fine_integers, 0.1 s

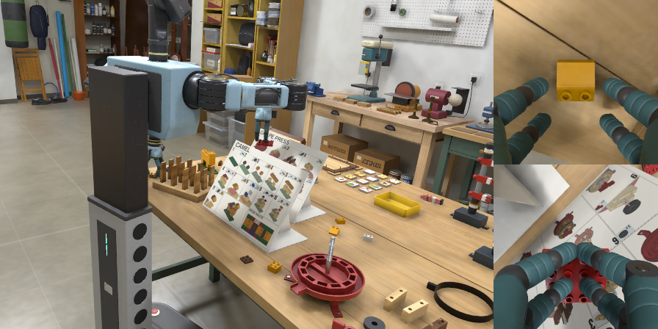R 502 -121 1051, 0 0 -100, 84 55 0, 0, tips 19 -6 130, 19 7 130, -19 11 132, -19 -10 132. L 306 345 804, -13 -5 -99, 32 -95 0, 45, tips 19 31 131, 19 -31 131, -19 -31 131, -19 31 131. Base. Camera -847 -1072 1501, 75 57 -33, 62 -78 7
50193,-12108,105079,14960,27611,4,0,1892,-575,13009,1857,738,13034,-1857,1064,13187,-1857,-1044,13191,30624,34486,80446,30679,5107,-2148,4515,1851,3064,13139,1857,-3071,13059,-1857,-3103,13132,-1857,3071,13088,0,0,0

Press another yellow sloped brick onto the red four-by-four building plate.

50196,-12112,105082,14949,27625,24,0,1893,-371,12955,1857,457,12847,-1857,313,12854,-1857,-295,12856,30654,34469,80436,30679,5101,-2126,3874,1851,2464,13139,1857,-2571,13159,-1857,-2503,13132,-1857,2471,13188,4,-5,0
